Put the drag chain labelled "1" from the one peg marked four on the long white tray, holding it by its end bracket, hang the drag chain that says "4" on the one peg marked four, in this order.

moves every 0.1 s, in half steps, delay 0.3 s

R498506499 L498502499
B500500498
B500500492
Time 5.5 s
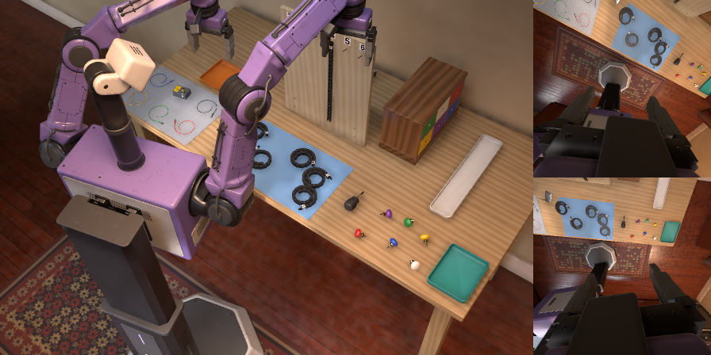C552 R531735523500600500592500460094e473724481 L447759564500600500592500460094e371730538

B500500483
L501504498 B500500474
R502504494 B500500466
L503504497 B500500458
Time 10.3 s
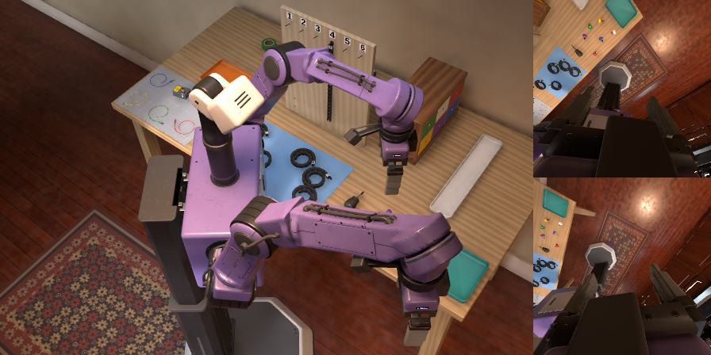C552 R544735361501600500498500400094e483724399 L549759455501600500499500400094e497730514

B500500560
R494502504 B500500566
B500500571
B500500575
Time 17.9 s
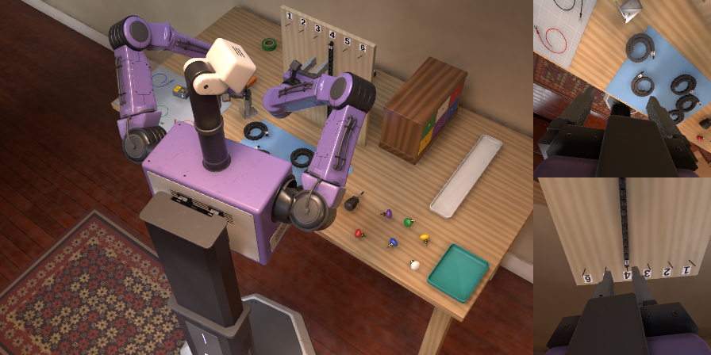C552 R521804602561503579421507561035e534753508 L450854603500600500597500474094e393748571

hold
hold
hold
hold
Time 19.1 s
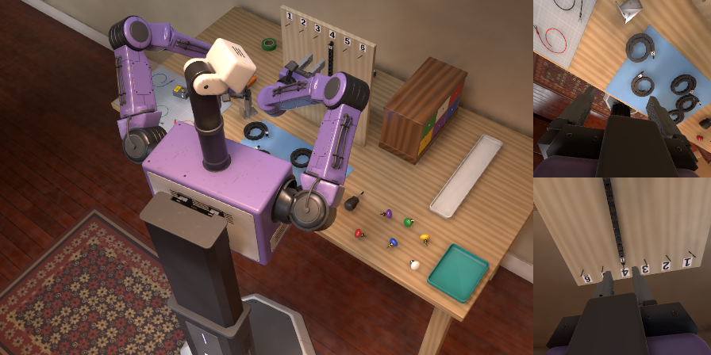C552 R519803603563500577423500563035e531754511 L450854603500600500597500474094e393748571

R527502533e510510502
R538502549e513516506 L500502500
R544502554
R543502551
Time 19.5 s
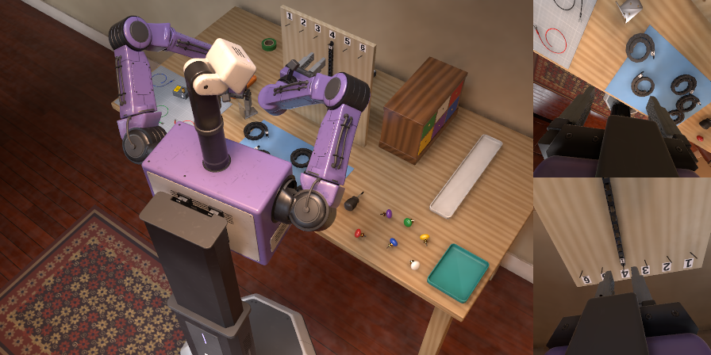C552 R521803605563500577423500563032e531755512 L450854603500600500597500474094e393748571

R536502544
R527502533
R518502523
R513502516
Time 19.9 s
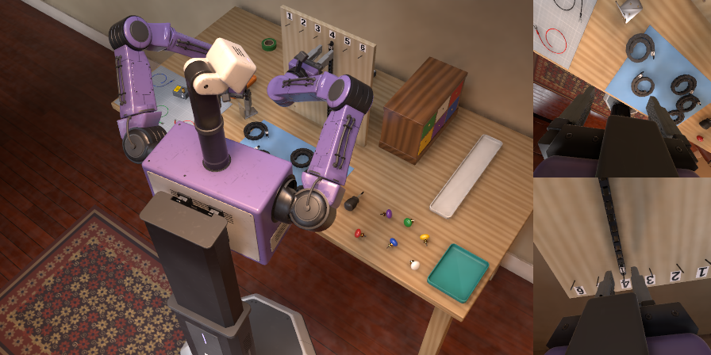C552 R528803613564500577423500564032e533759513 L450854603500600500597500474094e393748571

hold
hold
hold
R500502500500500500468
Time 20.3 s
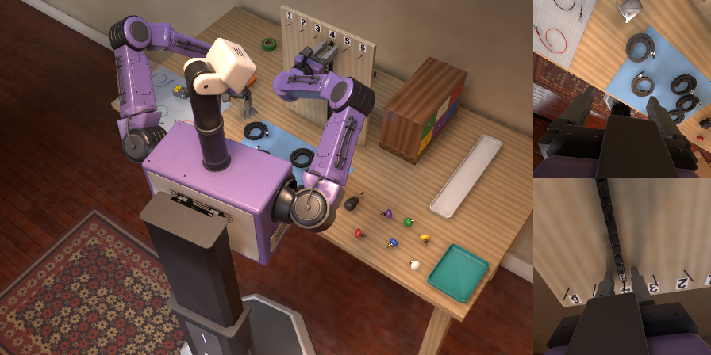C552 R531803618563500577423500563032e535762514 L450854603500600500597500474094e393748571

hold
hold
hold
hold
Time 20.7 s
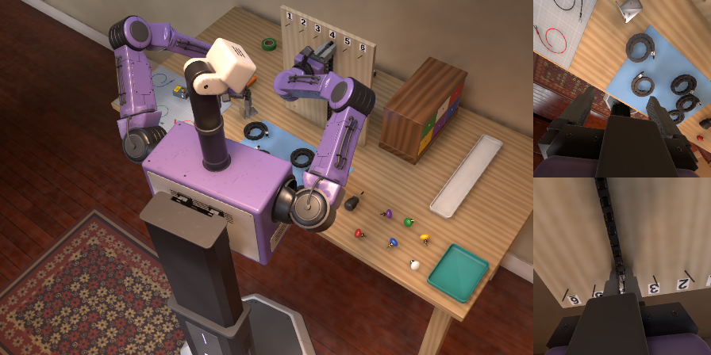C552 R531803618563500577423500563011e535762514 L450854603500600500597500474094e393748571

hold
R499500497
R496500494
R490496487
R485494480
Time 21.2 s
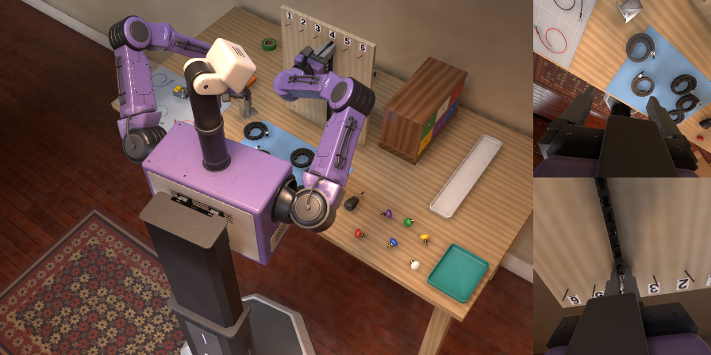C552 R531803618563500577423500563011e535762514 L450854603500600500597500474094e393748571

R481492474
R479492469500498500500
R472490453497492501500
R473486436493480501500
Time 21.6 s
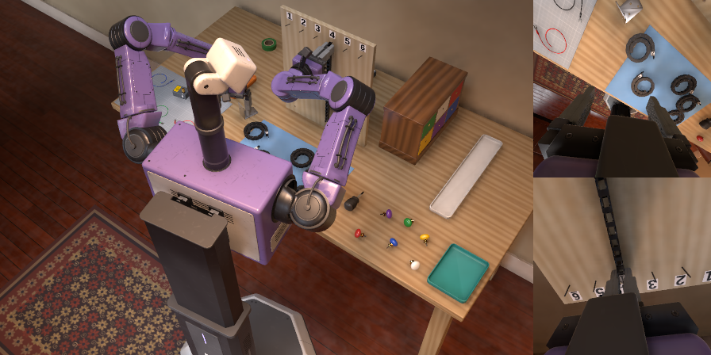C552 R529802616563500577423500563011e535761513 L450854603500600500597500474094e393748571

R494492434486462503500
R519498441481446505500
R540506448477436508500
R546510448475430507500
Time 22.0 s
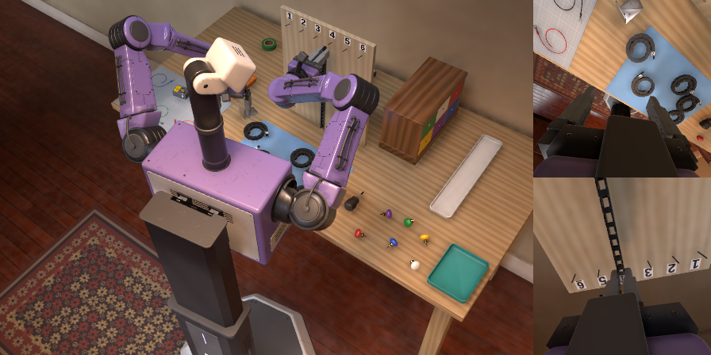C552 R525800607557502582418501557011e537755509 L449854603500600500597500474094e393748571

R547512446473428506500
R544514445474426504500e596540334
R545516441473426501500
R544520438471426501500
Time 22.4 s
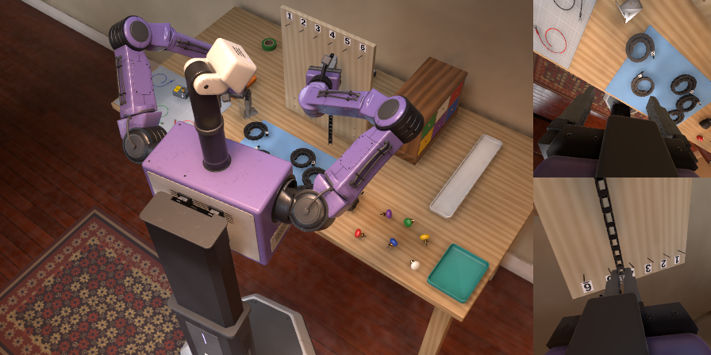C552 R531801598525516596403504525011e559755489 L450854603500600500597500474094e393748571

R549520438473426497500
R551522437474428495500
R555526434474428491500
R557530433473430486500
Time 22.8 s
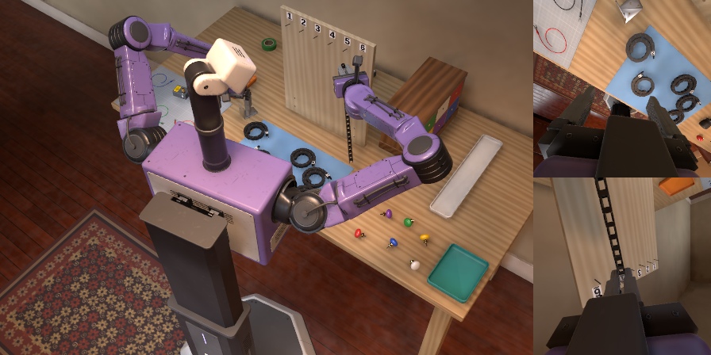C552 R539803589484531594402504482011e572761464 L450854603500600500597500474094e392748571

R561534430473430482500e497494518
R566540428474430480500
R570546428475430476500
R573550427476430474500
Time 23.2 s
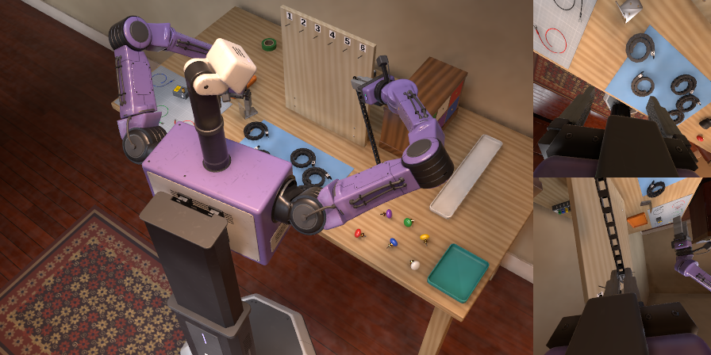C552 R547807578451546574418504443011e570757457 L450854603500600500597500474094e393748571

R572552429480430472500
R574556430483430469500
R576560430486430466500
R580566430490432463500
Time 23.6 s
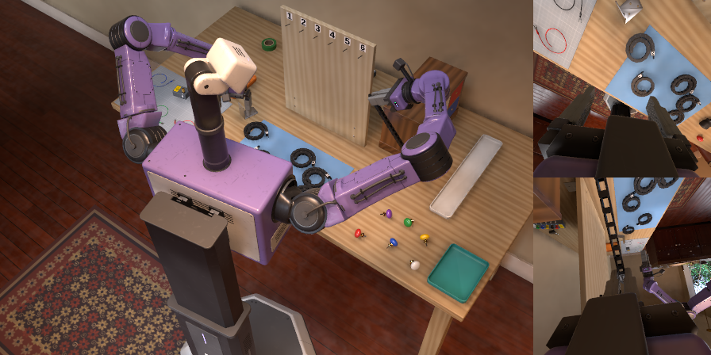C552 R559814566434562543447503415011e571759464 L450854603500600500597500474094e393748571

R584572432493432462500
R588576431495434461500
R589582434500434461500e503522519
R591586435504434460500e507522503
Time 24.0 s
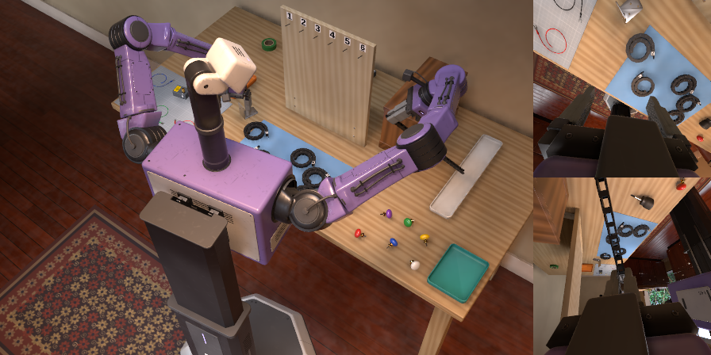C552 R572824554437577512485504401011e570762473 L450854603500600500597500474094e393748571

R594594438509436458500e514522488
R596600439512436457500e516520474
R599606443516438457500
R600612445520438459500
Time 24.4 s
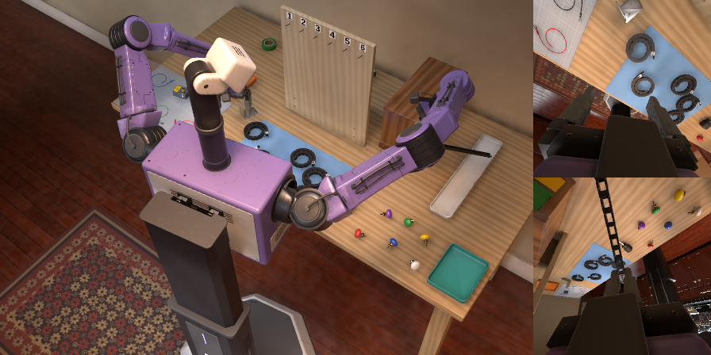C552 R586838543455589492524503403011e571766478 L450854603500600500597500474094e393748571

R598616449524440460500
R592612453524444465500
R572592464522454470500
R552566475516468479500e515528456
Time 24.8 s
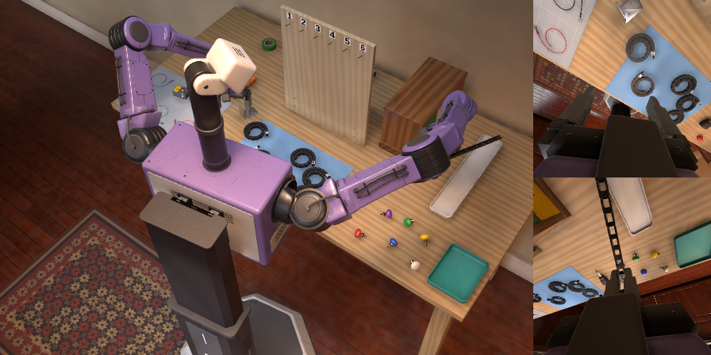C552 R603856533481598489558502418011e574771473 L450854603500600500597500474094e392748571

R530538487510482487500e508516471
R514518493
hold
hold
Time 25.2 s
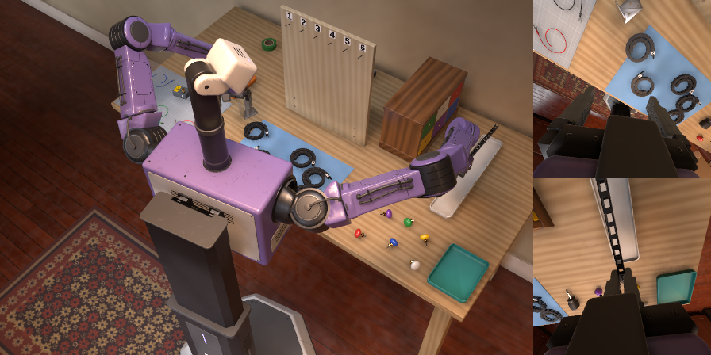C552 R614870527498600498576500436011e577777465 L450854603500600500597500474094e392748571

hold
R501512498
R503526499
R503550499
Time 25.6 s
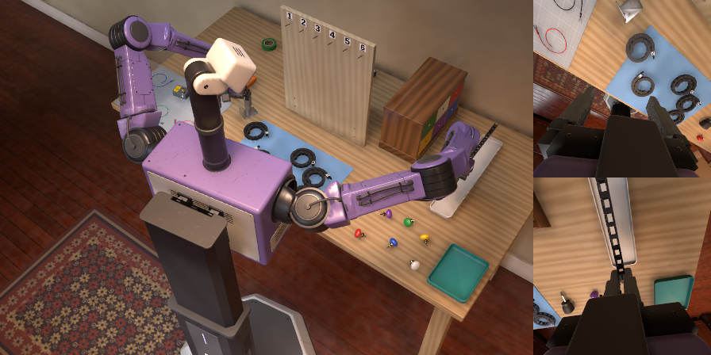C552 R615871527500600499578500437011e578778463 L450854603500600500597500474094e393748571

R503572499
R503590499503498499500
R504598500
R503592499
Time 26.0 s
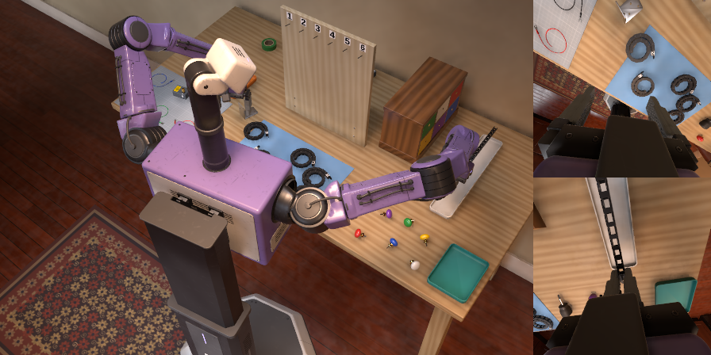C552 R616876527500600499578500437011e578779465 L450854603500600500597500474094e393748571

R502576501
R500556500
R500538500
R500524500
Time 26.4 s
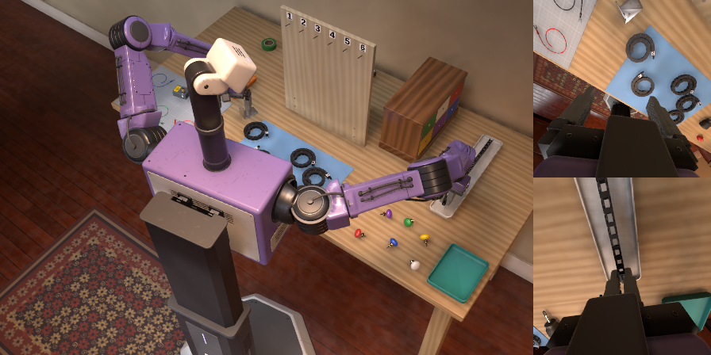C552 R616892527500600500578500438011e578787470 L450854603500600500597500474094e393748571

R500514500500500500519
R500510500
Re502502496
hold
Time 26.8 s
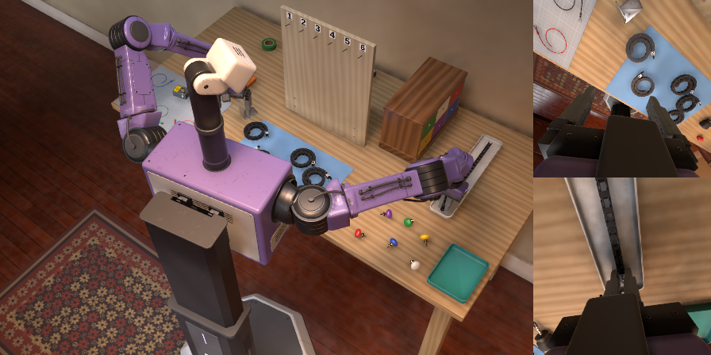C552 R616898527500600500578500438014e578792473 L450854603500600500597500474094e393748571

hold
hold
hold
R500492500 L514506493500500500485
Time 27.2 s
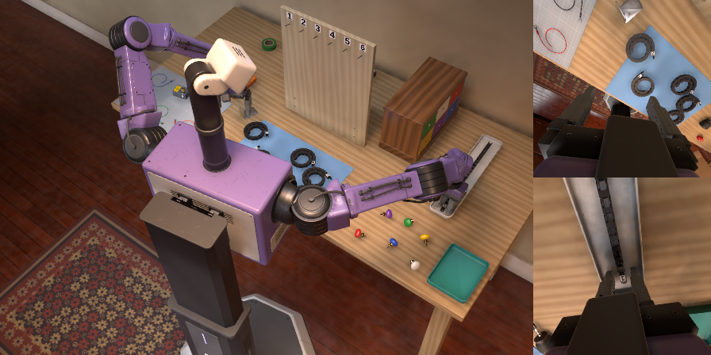C552 R616899527500600500578500438030e578793473 L450854603500600500597500474094e392748571

R500480500 L536512483500500500460
R502460501 L572520466500500500462
R500444500 L602528450500500500476
R502430501 L625536438e610510502
R500424500e502456464 L637542431501500498500e618520499
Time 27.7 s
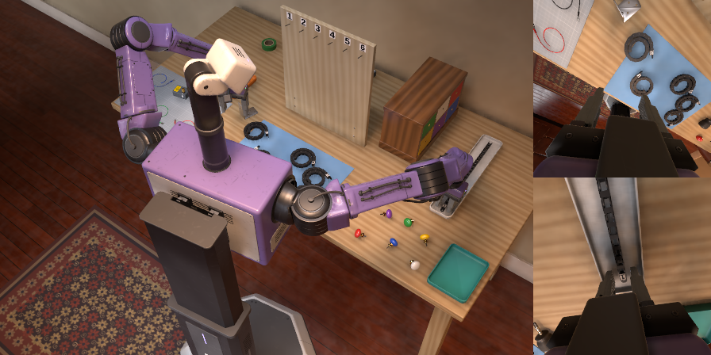C552 R616897527500600500578500438030e578792473 L452855602500600500597500474054e395748571

R500422500 L639548430e621530493
R500426500 L639552430e622538485
R500440500 L637558431e621548478
R500460500 L636562432e616558474
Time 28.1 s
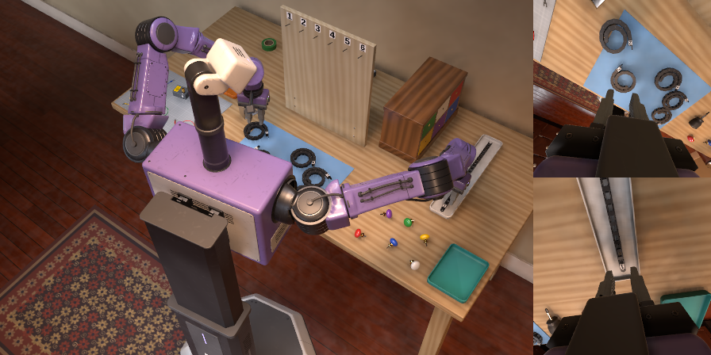C552 R616886527500600500578500438030e578785468 L471860593499600500597501474030e413750572

R500480500 L631568434e609568471
L622568439
L596558450
L567542466
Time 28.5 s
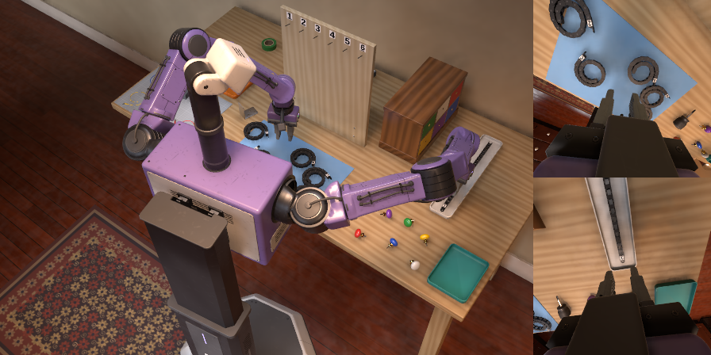C552 R616875527500600500578500438030e578780464 L494869581499600500597501474030e434758569

L537524481
L516512494
hold
hold
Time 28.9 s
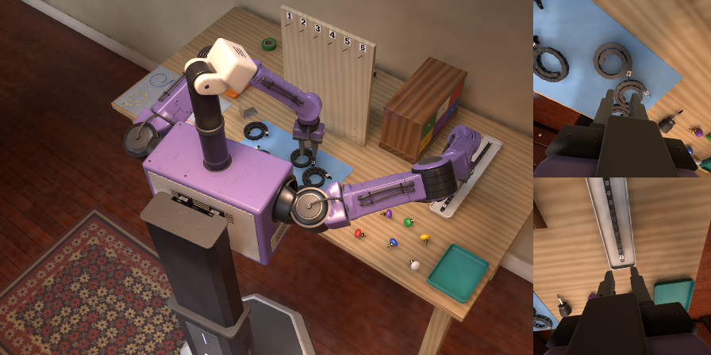C552 R617874527500600500578500438030e578779464 L511879572499600500597501474030e449770563

hold
hold
hold
L497510507500500500516
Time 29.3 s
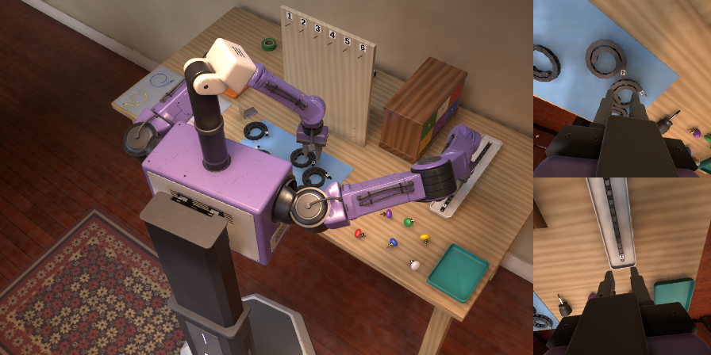C552 R616874527500600500578500438030e578779464 L513880571500600500597500474030e450772562

L497520518500498500500
L493540536
L494556550500496500500
L492568549
L493570541
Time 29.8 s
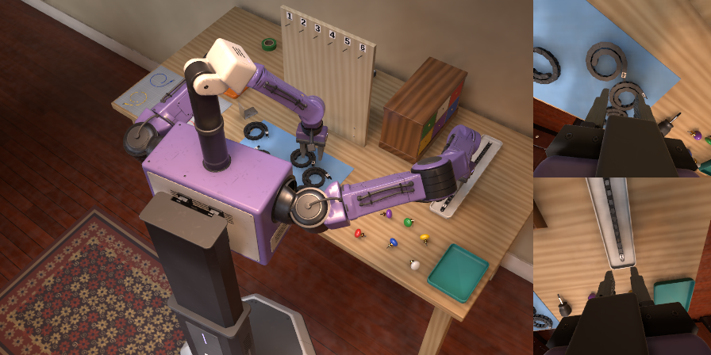C552 R616874527500600500578500438030e578779464 L513882573500600500597500475046e450773563

L497566527500498500500
L499556517
L503538519
L506522527
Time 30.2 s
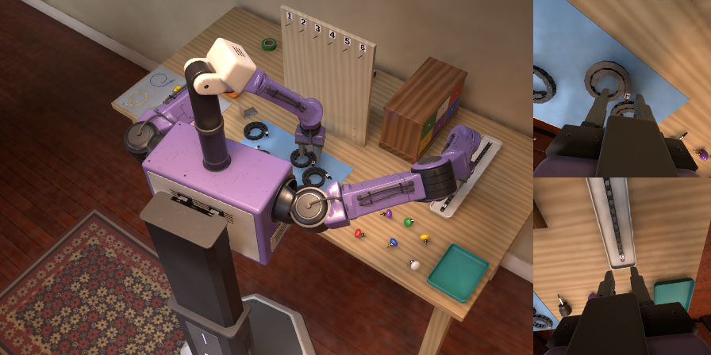C552 R616874527500600500578500438030e578779464 L512893581500600500597500476046e451782565

L507510534e494526508
L508504536
L508504536
L509504534
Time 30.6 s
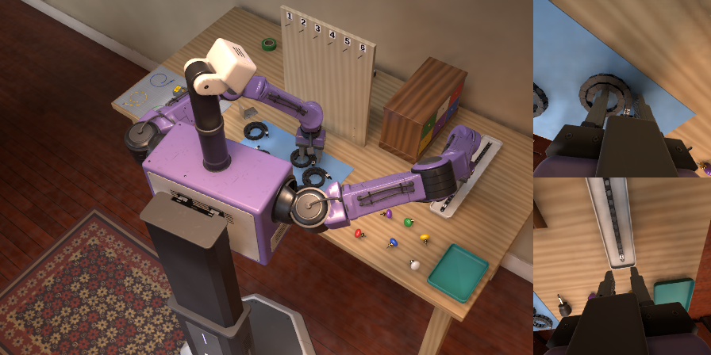C552 R616874527500600500578500438030e578779464 L513899584500600500597500477046e452790566

L506502527
L503502519
L502492510
L500482500500500500497
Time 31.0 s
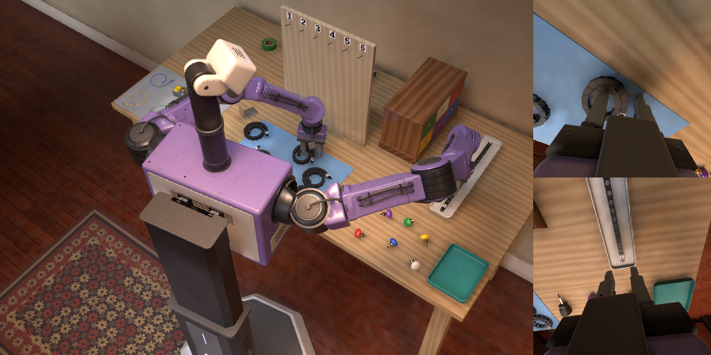C552 R616874527500600500578500438030e578780463 L514899590500600500597500477046e451795567

L501462487
L500446474500500500490
L504440451
L506446435500500500497
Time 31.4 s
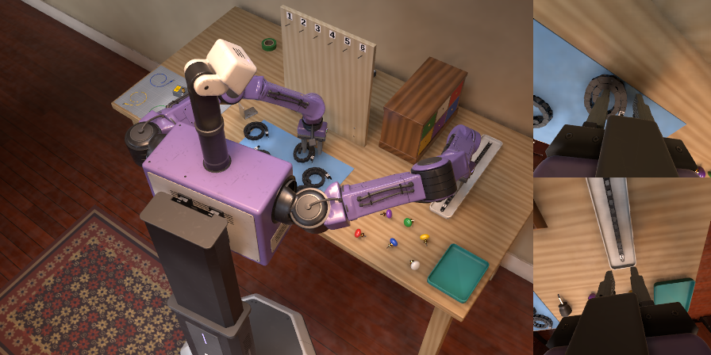C552 R616874527500600500578500438030e578780463 L514897592500600500597500476043e451796567

L505460437
L505474452
L503488473
L501496487
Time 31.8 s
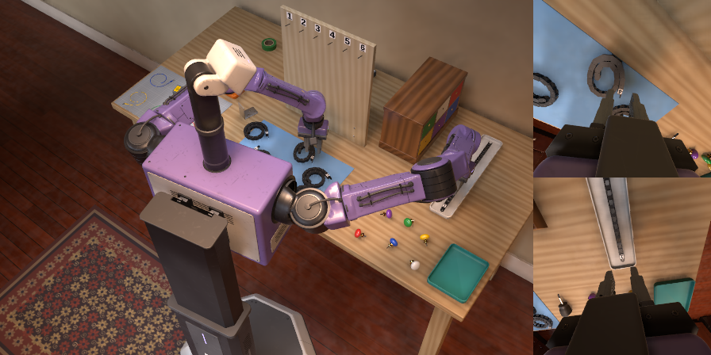C552 R616874527500600500578500438030e578780463 L515887584500600500597500477030e450784566

hold
hold
hold
L498508499496502500479
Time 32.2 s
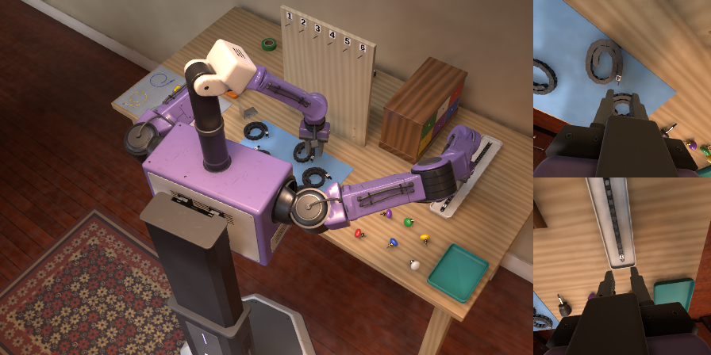C552 R616874527500600500578500438030e578780463 L516884579500600500597500477030e451779564

L494518498488504502500
L489534495478508506500
L484548491470512509500
L484556491471512507500
L487554494478508506500
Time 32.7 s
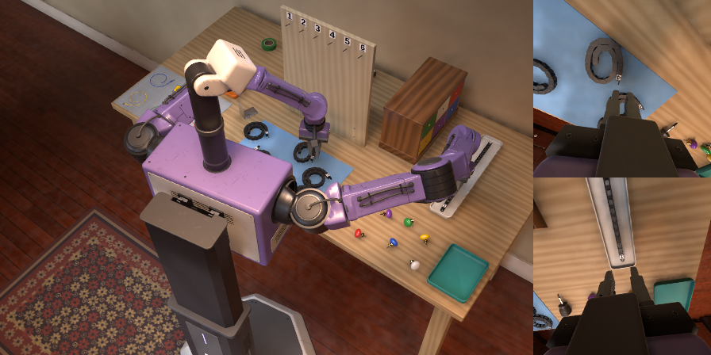C552 R616874527500600500578500438030e578780463 L515885578500600498597500476008e451780565

L493542497
L499528497
L500516500
L500510504503502497500e498502506
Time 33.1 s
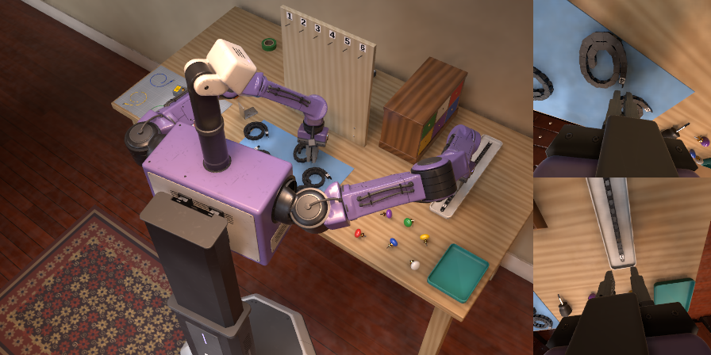C552 R616874527500600500578500438030e578780463 L513893577494598482595500470008e450793567

L501508507511502496500e496486505
L502510505518500495500
L501512503523500492500
L500510500525500491500
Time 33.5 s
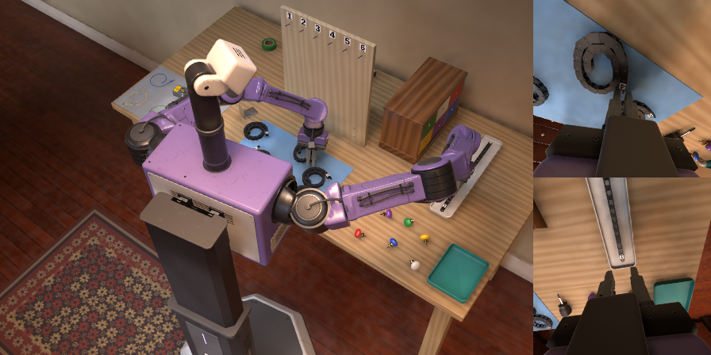C552 R616874527500600500578500438030e578780463 L513897577494598481595500469008e450797567

L500508500523500492500
L500506500518500495500
hold
L499504502
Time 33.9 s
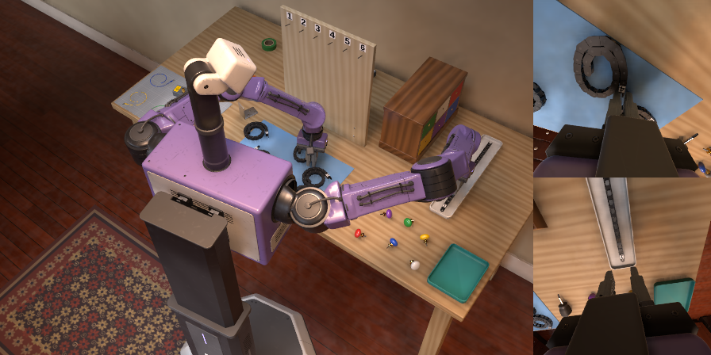C552 R616874527500600500578500438030e578779464 L513898578498600492595500469008e451792567

hold
L500502500500500500492
hold
hold
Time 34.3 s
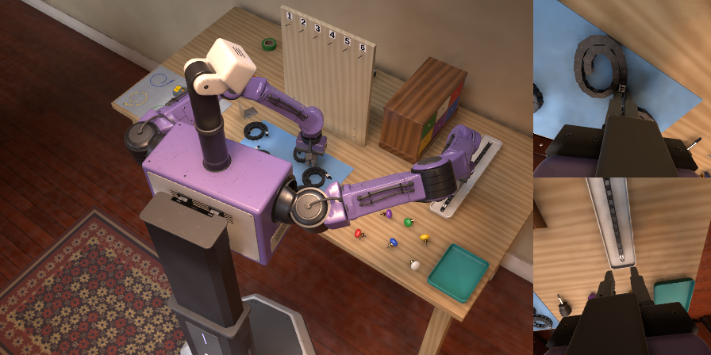C552 R616874527500600500578500438030e578779464 L513899578500600500595500469008e452789565

hold
hold
hold
R481498503499506502500 L500494500
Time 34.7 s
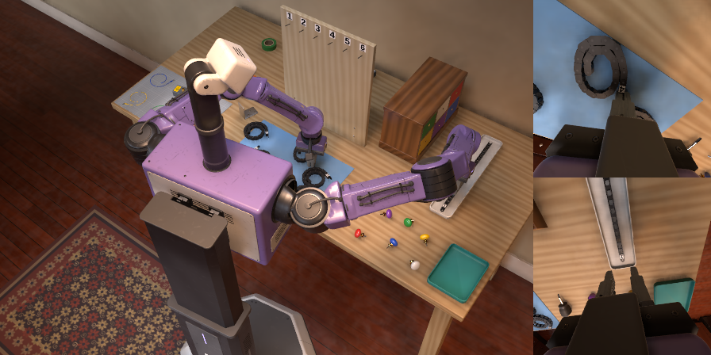C552 R616874527500600500578500438030e578779464 L513899578500600500595500469002e452789565

R460494507498514504503 L500482500
R419486515495528507500 L499458502500496500500
R385478520492542509500 L500432504500490500500
R358472526490552513500e484448513 L504398511497472497500e476418505
R344468528488558517500e481448518 L506374516496454494500e466404503
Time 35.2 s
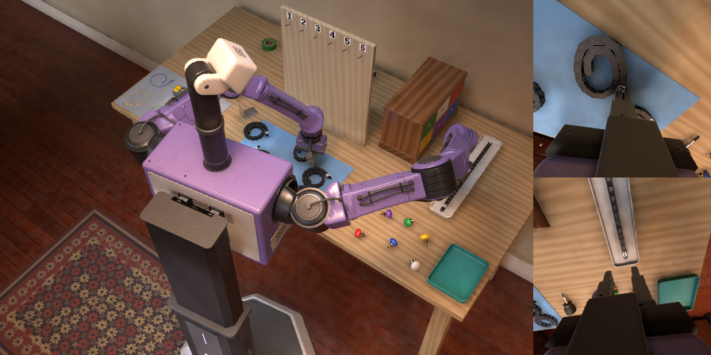C552 R613873527499600499575501434033e578778463 L513897578500600500595500469002e452788565

R339466530489560519500e478450521 L509356519495440491500e462396497
R340462533490564524500e476450525 L511350520493434491500e459398489
R340458538491566526500e475454522 L513350521490432487500e453404488
R345454542494568530500e477458518 L511350520487432484500e443412491
